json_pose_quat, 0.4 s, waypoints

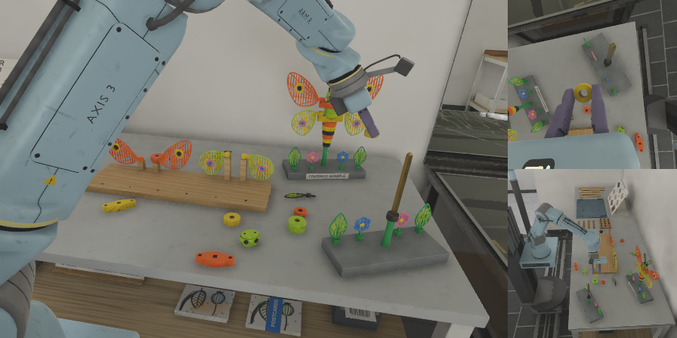R 491 -451 259, 2 -57 -82, -100 -4 0, 26. Base. Camera -126 -317 464, 88 13 -45, 16 -99 4
{"arm": {"position": [0.491, -0.451, 0.259], "rotation": [0.206, 0.689, -0.661, 0.213], "gripper": 0.026}, "base": [0.000, 0.000, 0.000]}

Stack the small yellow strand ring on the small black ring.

{"arm": {"position": [0.442, -0.513, 0.267], "rotation": [0.207, 0.689, -0.661, 0.213], "gripper": 0.024}}
